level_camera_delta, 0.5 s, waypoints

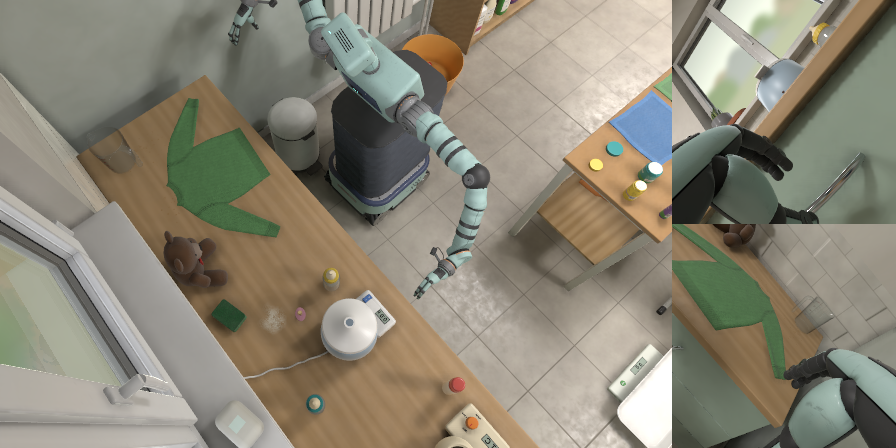R -341 1408 1301, 0 100 0, -73 0 -68, 81, tips 13 -10 103, 18 89 104, 3 90 105. L 267 1728 439, -56 57 -59, 40 82 41, 42, tips 13 -11 105, 18 -66 105, 4 -66 105. Base. Camera 1883, -1 93 38, 100 1 0

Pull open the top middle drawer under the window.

R500500500 L465537462500500500495t500497500i500501500m500502500 B500500500
